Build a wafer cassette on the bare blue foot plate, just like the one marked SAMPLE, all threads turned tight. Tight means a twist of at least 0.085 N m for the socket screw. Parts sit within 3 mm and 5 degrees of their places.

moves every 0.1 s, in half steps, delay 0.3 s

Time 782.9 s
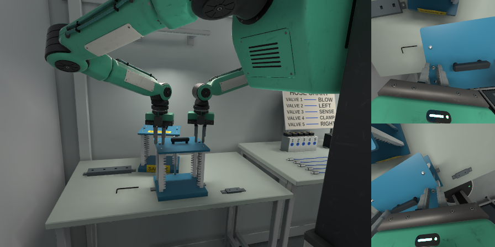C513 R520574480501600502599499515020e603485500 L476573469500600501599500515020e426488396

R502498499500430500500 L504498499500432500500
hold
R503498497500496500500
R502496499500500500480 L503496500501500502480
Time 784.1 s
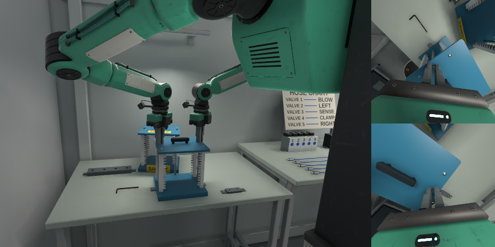C513 R520573480501600501556498583009e602481501 L476573469500600501556499583009e427491394

R504500499501614502500e507522496 L504498499498614501500e497480515
R504500499501614502500 L503498497498616501500
R504500499500616500500 L503498497498616501500
R503500497498616501500e508526494 L503498497498616501500e499478514
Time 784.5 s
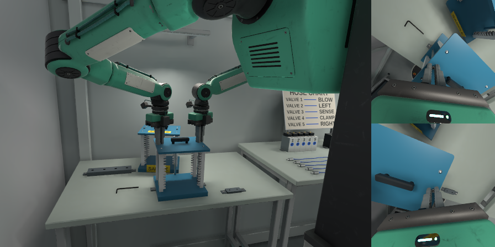C513 R520573480501600501585498553009e603484500 L476573469500600501585500553009e426489395

R502500499498616501500 L502496499498616501500
R502500499498616501500 L502496499498614501500
R502500499501614502500 L502496499500614500500e500482513
R502498499501614502500 L502496499500616500500
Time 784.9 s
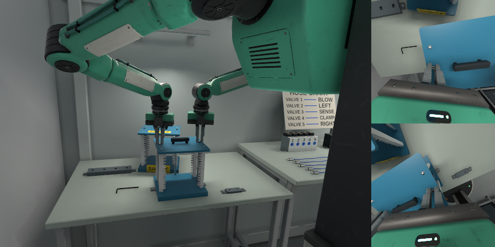C513 R520573480501600502596499473009e605489499 L476573469500600501596501472009e426484398

R502498499500616500500e508528491 L502496499498616501500
R502498499498618501500 L502496499500616503500
R502498499500616503500 L502496499501614502500e502478514
R502498499500614503500 L502496499500614500500
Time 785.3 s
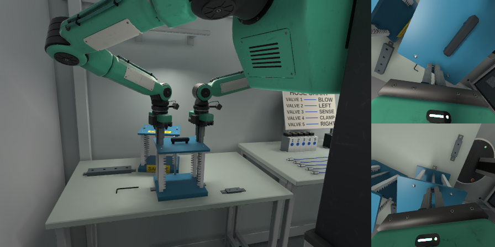C513 R520573480501600502545501411009e607495498 L476573469500600501544501410009e426481400

R502498499501616502500 L502496499498616501500
R502498499500616500500e506532485 L502496499500616503500
R502498499498614501500 L502496499501616502500
R502498499500614503500 L502496499500614500500e503476516
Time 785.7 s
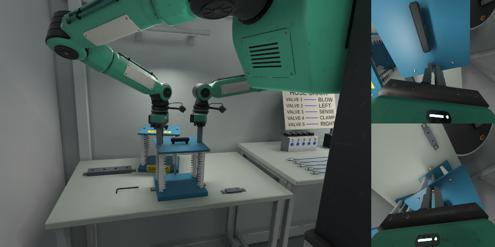C513 R520574480501600502464502407009e609502495 L476573469500600501464501407009e426477402

R502498499500614503500 L502496499498614501500
R502498499500614503500e503534479 L502496499498614501500
R502498499500616503500 L502496499500614500500
R502498499500608500512 L502496499500608500511
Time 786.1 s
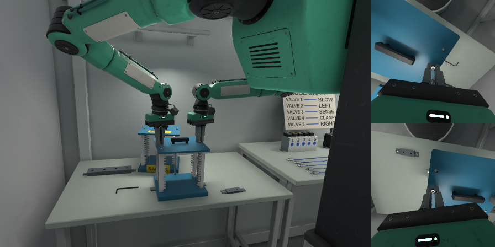C513 R520574480501600502406502465009e611510491 L476573469500600501406500465009e426473404

R502498499500566500500 L502496499501568502500
R503498497500518500500 L503496497500518500500
R503498497501458502500 L503498497500458500500
R503498497501412502500e497466524 L503498500500412500500e502510499
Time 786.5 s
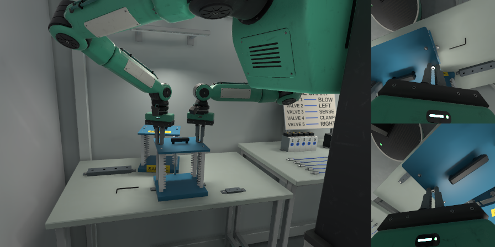C513 R520573480501600501409501541021e611516486 L476573469500600501409500540020e426470405

R503498500500390500500 L503498500500390500500
R503498500499384498500 L503498500500384500500
R503500497499384498500e491460523 L503500497500384500500
R503498497500384500500 L502498496501384502500e500516494
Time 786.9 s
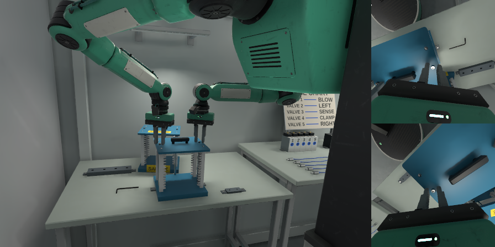C513 R520573480501600502400501505020e611511490 L476572469500600501400500505020e426472404

R503498500500384500500 L502498499501386502500
R503496500500384500500 L504498499502384499500
R504498499500386500500 L504500499502384499500e500516494
R503498497500386500500 L504498499500386500500
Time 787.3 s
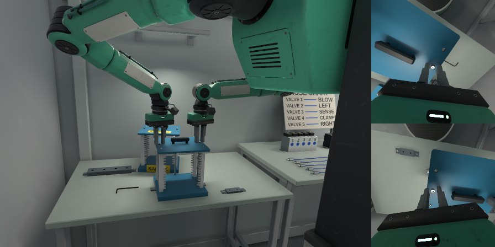C513 R520574480501600502430502429020e609503494 L476572469499600501430500429020e426476402

R503498500502386499500e486462514 L503496500500386500500
R503498500502384499500 L502498499500384500500
R503498500500384500500 L502500499500384500500
R503498497500386500500 L502498499500386500500
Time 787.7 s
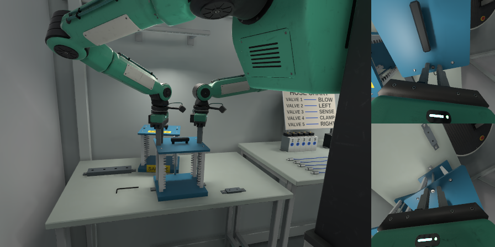C513 R520574480501600501505501400020e608496497 L476573469500600501505501400020e425479400

R502498499500384500500e485470507 L503498497501384502500e503518495
R502498499502386499500 L503498497501386502500
R502498499502384499500 L503498500502384499500
R504498499500394500500 L502498499502394499500e503518495
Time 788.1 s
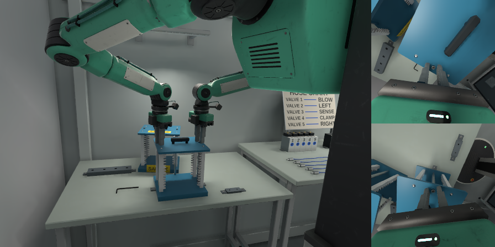C513 R520574480501600502577500437020e606490499 L476573469500600501578500437020e426484398

R504498499500432500500 L502498499500432500500
R504498499500472500500 L504498499500472500500
hold
R503498500500500500480 L504498499500502500480
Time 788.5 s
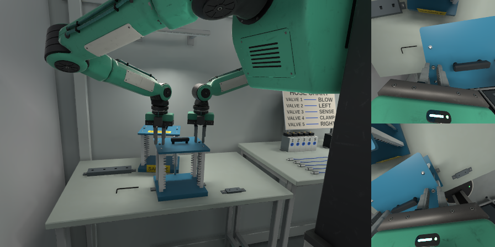C513 R520574480501600502600499509020e604486500 L476573469500600501600500509020e426487396

hold
hold
hold
hold
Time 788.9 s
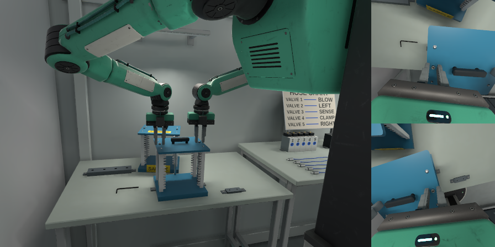C513 R520574480501600502599499515009e604486500 L476573469500600501599500514020e426487396

hold
hold
hold
R503500497500548500500e500508497 L502496499501546502500
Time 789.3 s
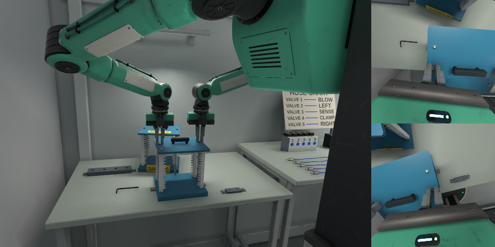C513 R520574480501600502599499515008e604485500 L476573469500600501599500514009e426487396

R503500497500594500500 L502496499500592500500
R503500497498614501500 L502496499498612501500
R503500497500616503500 L502496499500614503500e501480517
R502500499501614502500 L502496499501614502500
R502500499500618500500e505526490 L502496499500616500500
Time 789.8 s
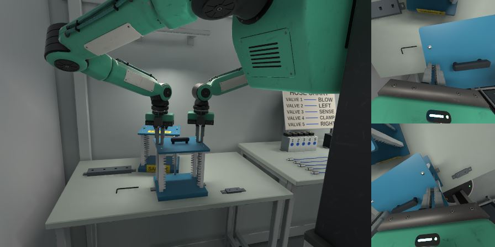C513 R520574480501600502596499473008e605489499 L476573469500600501596500472009e426485397

R500500497498618501500 L502496499498616501500
R500500497500618503500 L503496500500618503500e503478519
R502500499500616503500 L503496500501616502500
R503500497498608501500 L502496499500608500500
